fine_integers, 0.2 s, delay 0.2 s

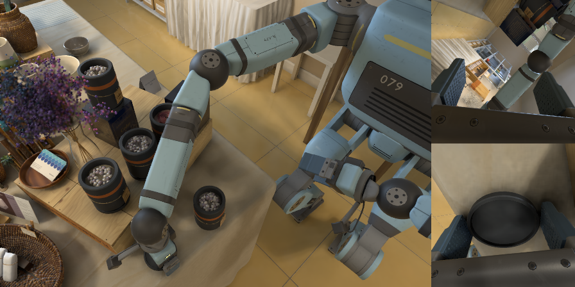R 780 -215 765, 0 0 -100, 0 -100 0, 94. L 422 -62 980, 10 -92 -37, 56 -25 79, 94. Camera 841 47 1515, -43 -46 -78, -75 67 2
78044,-21481,76544,-31374,22,-64,9390,42246,-6204,97981,18524,6424,-3040,9400

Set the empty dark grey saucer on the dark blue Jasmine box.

78032,-21463,76511,-31446,20,11,6990,42250,-6196,97974,18518,6415,-3051,9400
